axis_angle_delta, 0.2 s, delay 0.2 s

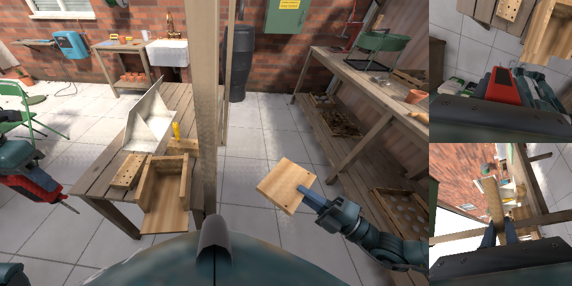R 346 -261 200, 72 70 0, 1 -1 -100, 17. L 296 396 321, -1 -1 -100, 1 -100 1, 42. Base. Head 0 44. Camera 112 -2 632, 72 0 -70, 0 -100 0

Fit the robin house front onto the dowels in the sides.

right position: 0.0 0.1 0.1; rotation: 0.39 -0.92 -0.07 0.1; gripper: 0.0
left position: 0.0 0.1 0.0; rotation: -0.99 -0.17 0.00 0.1; gripper: 3.2
base: -0.4 5.4 -5.1
